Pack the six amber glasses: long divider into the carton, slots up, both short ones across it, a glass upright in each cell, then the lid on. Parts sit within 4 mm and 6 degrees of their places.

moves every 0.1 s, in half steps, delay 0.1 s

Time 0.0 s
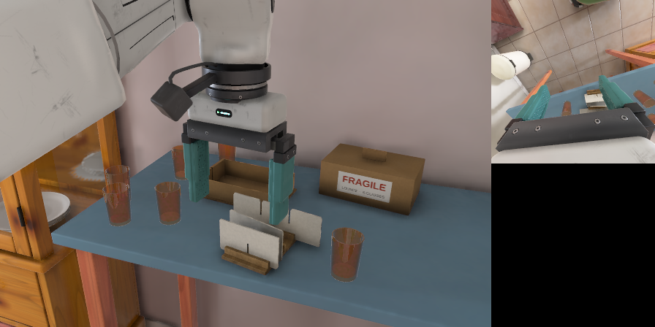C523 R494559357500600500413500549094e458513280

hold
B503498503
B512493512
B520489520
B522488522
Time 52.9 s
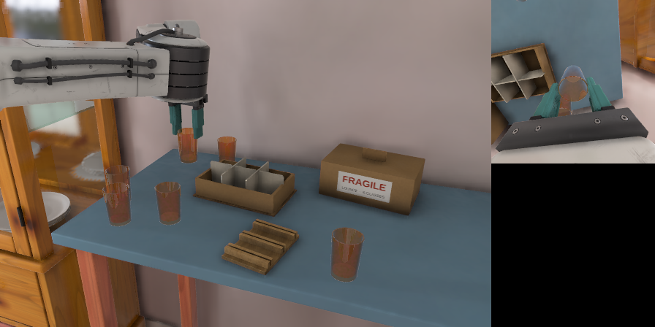C523 R464583495500600500411500545052e472526408

R596468468e524476468
R583480473
R564492479
R538504488
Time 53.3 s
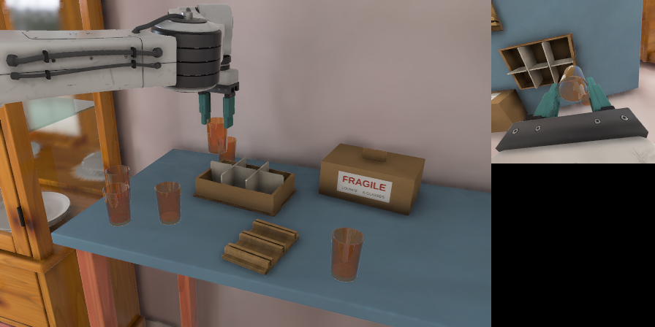C523 R481577490499600500411499545052e475523404

R515508495
R501508499
R500506500
R500504500
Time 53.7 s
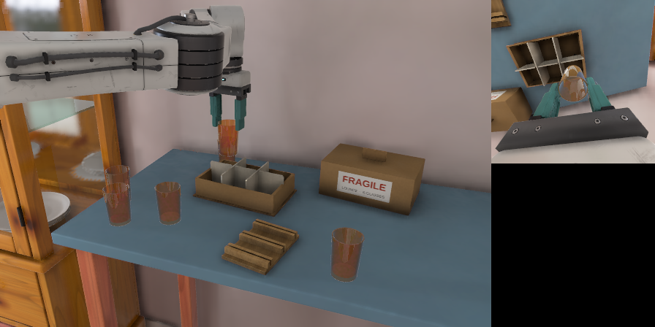C523 R486579488500600500411500545052e476524403

hold
hold
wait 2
R500512500
R500526500
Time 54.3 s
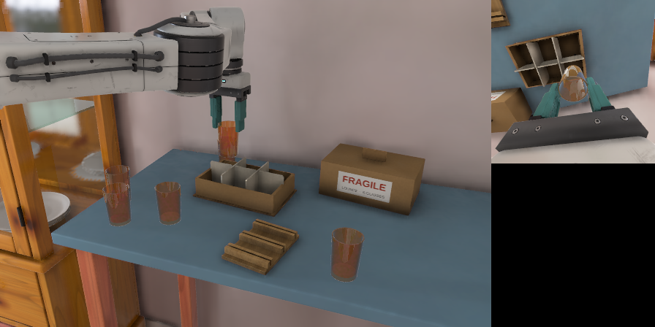C523 R486579488500600500411500545052e476524403

R500544500
R499554501e497524497
R499560501
R499558499
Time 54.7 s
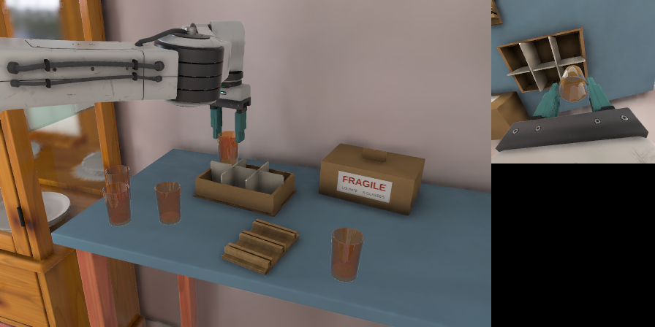C523 R486588488500600500411500545052e475528403

R500544497
R501528499
R501510501
hold
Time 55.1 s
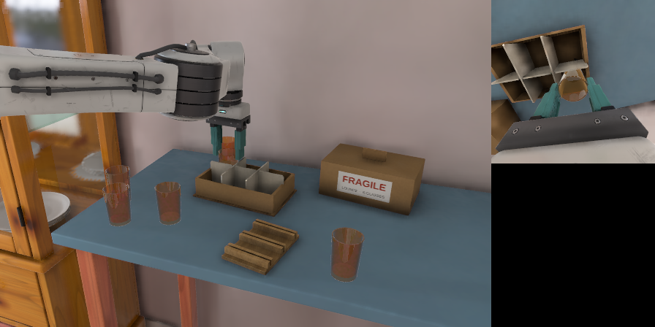C523 R486597488500600500411500545052e474534403

R499500499
hold
R500500500500500500521
hold
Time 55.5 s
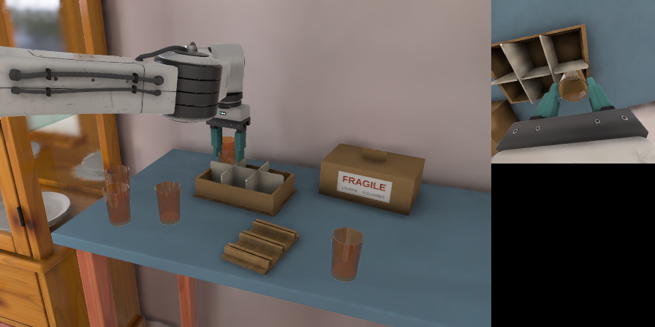C523 R486598488500600500411500545052e474534403

hold
hold
hold
hold
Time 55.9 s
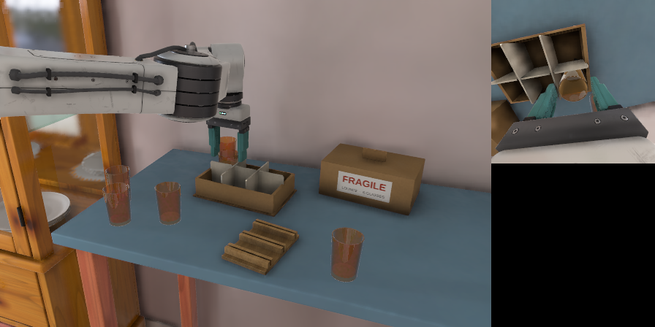C523 R486598488500600500411500545069e474534403

R499496499
R499478499
R498460496
R491446484e516472482
